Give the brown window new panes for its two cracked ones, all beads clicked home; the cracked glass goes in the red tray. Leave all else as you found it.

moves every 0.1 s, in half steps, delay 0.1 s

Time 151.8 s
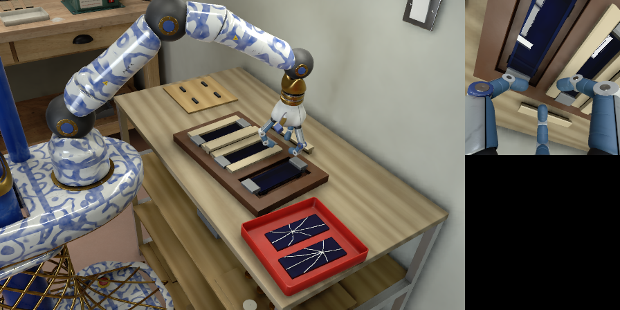C537 R542669491497600504441495580050t500467634i529516634m472516633e468578478

R397496559e429448528
R399498557497500500500
R406500556497500500500
R423506546497500500500
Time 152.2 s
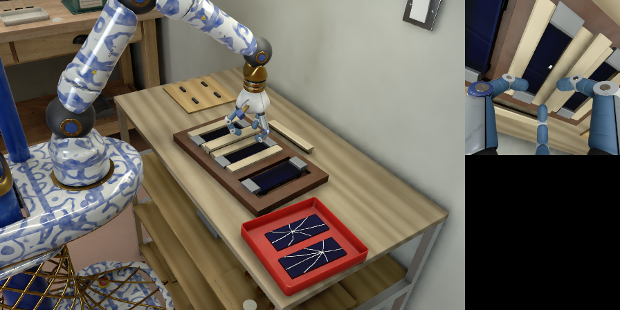C537 R517668505500600501442499581050t500467634i529516634m472516633e452565484

R447514531
R471514518
R488506508
hold
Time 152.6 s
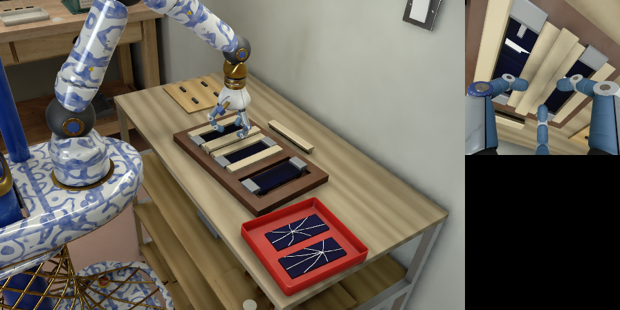C537 R507671511500600500442500581050t500467634i529516634m472516633e445562486

R500500500
hold
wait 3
R500514500
R500530500
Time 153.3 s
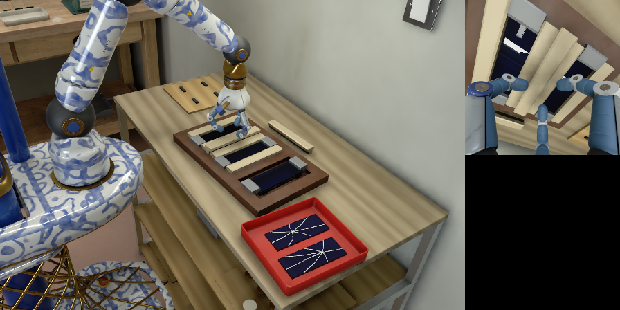C537 R507671511500600501441499581050t500467634i529516634m472516633e445562486

R500530500
R500522500499500499500
R499514499
hold
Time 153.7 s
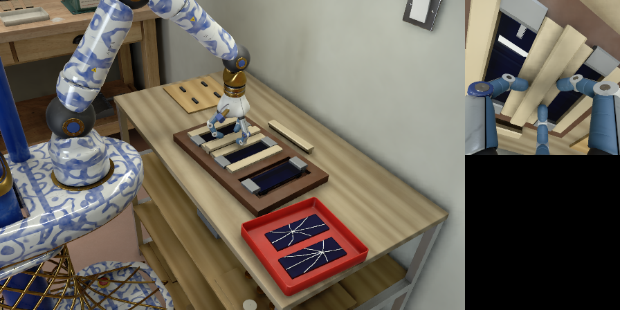C537 R507677511500600500441500581050t500467634i529516634m472516633e448564487

hold
hold
Rt500506499i495498499m505497499
Rt500512499i490495499m510494499
hold
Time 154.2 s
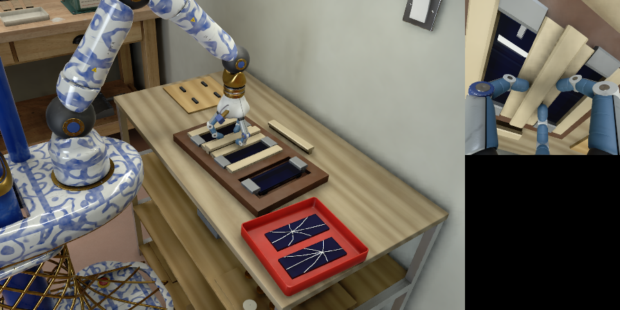C537 R507677511500600500441500581048t500468634i528516634m472516633e448564487

Rt500502499i498498499m505497499
Rt500504498i498498498m501498498
Rt500506497i496496497m503496497
Rt500509496i493494496m506495496
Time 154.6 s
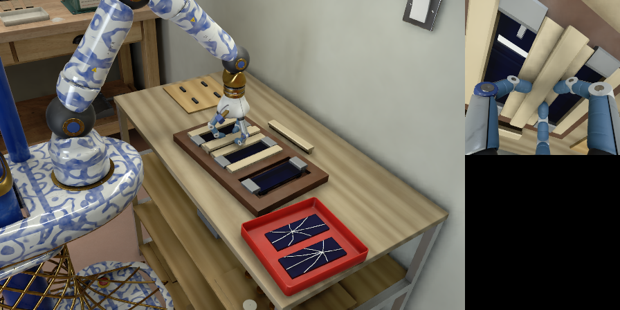C537 R507677511500600500441500581036t500474634i522514633m478514633e448564487

Ri492494496m507494496
hold
Ri495494496
R500494500m504494497
